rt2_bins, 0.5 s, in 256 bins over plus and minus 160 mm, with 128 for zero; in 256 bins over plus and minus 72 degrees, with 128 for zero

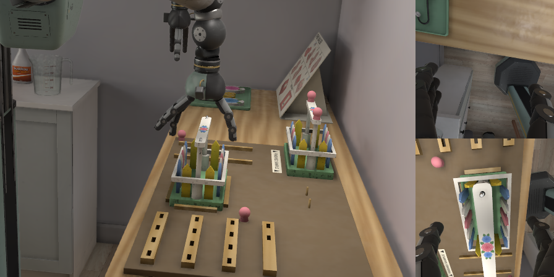R 490 -304 183, 0 0 -100, -100 10 0, 124, tips 0 -72 145, 23 103 129, 0 70 147, -23 102 129. L 407 425 228, 0 0 -100, 0 -100 0, 126, tips 0 76 145, 23 -74 147, 0 -74 147, -23 -74 147. Base. Camera 451 -1675 631, 4 95 -32, 100 -2 7

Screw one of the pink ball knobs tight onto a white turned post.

0 133 105 149 127 128 130 70 128 137 128 128 128 128 128 115 127 128 128 128 128 128 128 128 128 128 0 128 128 128 128 128 128 128 128 128 128 128 128 128 128 128
